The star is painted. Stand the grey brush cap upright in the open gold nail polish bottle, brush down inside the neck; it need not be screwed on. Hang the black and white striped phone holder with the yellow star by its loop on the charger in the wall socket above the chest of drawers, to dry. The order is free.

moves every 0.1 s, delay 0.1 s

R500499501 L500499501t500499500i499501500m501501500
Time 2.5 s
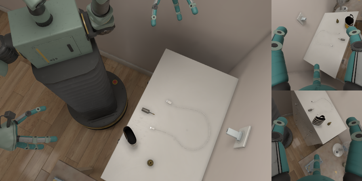C571 R418684273575563520523504403142t500418647i571541647m429541647e327696274 L533658371524551418404499472142t500582647i571459647m429459647e475608369

L498503497499503498500t500495500i496503500m504503500
L497510491499508494500i496503500m504503500
L494519484498514491500t500495500i496502500m504502500
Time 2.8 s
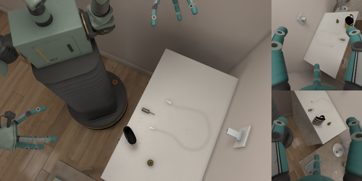C571 R418684273575563520523504403142t500418647i571541647m429541647e327696274 L532659370523551417404500473142t500579647i568461647m432461647e475608369

L493525478498518488500t500496500i497502500m503502500
L492528475497520486500t500496501i493504502m507504502
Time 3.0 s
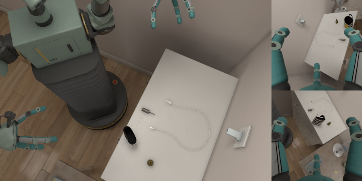C571 R418684273575563520523504403142t500418647i571541647m429541647e327696274 L532661368521549416402503478138t500577647i567462647m433462647e476608369

L492529474497521485500t500482504i475514504m525514504
L492529473497521485500t500497501i494503501m506503501
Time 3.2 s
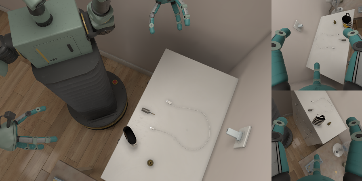C571 R418684273575563520523504403142t500418647i571541647m429541647e327697274 L530666362513546412401512492129t500573647i563464648m437464648e478607371

L492529473497521486500t500486501i481510501m519510501e523507496
L492529473497521486500t500509497i513492497m487492497e525509493
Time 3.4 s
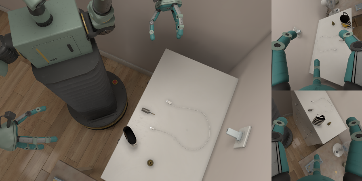C571 R418684273575563520523504403142t500418647i571541647m429541647e327697274 L529670359508544411402519500105t500565650i551471650m449471650e480608372

L492529473497521486500e525510493
L492529473497522485500
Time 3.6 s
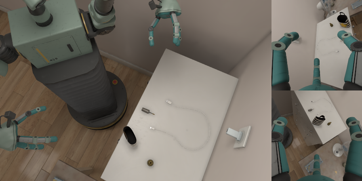C571 R418684273575563520523504403142t500418647i571541647m429541647e327696274 L527675354501542409404526511101t500563649i549472650m451472650e484609372

L492528473497522485500i507496498m493496498
R499498502 L491528473497521485500
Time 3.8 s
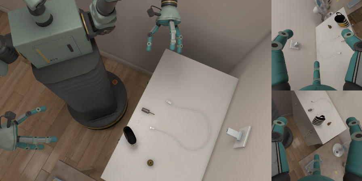C571 R418684273575563520523504403142t500418647i571541647m429541647e327697274 L526681349491541409410536525129t500573647i562464648m438464648e489611371

L492528473497521485500t500501500
L491529473498521486500
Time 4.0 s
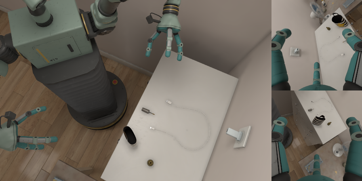C571 R418684273575563520523504403142t500418647i571541647m429541647e327697274 L525684345486540410415542532131t500573647i564463647m436463647e491612371

L492529472498521486500
L491529472498521486500
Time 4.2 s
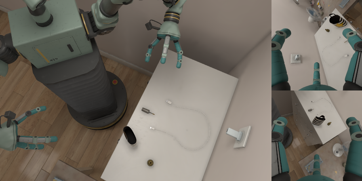C571 R418684273575563520523504403142t500418647i571541647m429541647e327696274 L523689341478540411423549541132t500574647i564463647m436463647e495614369

L491528472497521485500
L491528472497521485500
